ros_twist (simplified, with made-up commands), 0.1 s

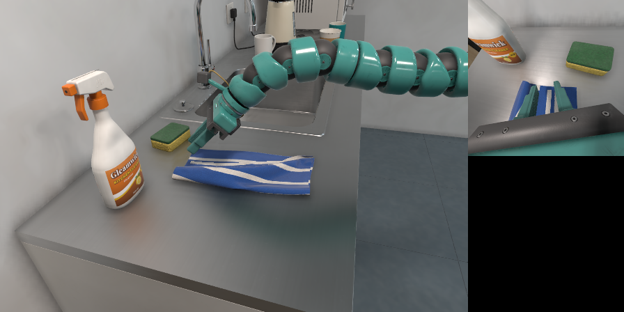R 949 48 966, 67 27 -70, 37 -93 0, 31. Camera 629 625 1350, 30 -78 -55, -94 -33 -5

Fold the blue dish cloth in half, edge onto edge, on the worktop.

twist: {linear: {x: -0.005, y: 0.004, z: -0.066}, angular: {x: 0.00, y: 0.00, z: 0.00}}
gripper: {position: 0.031}
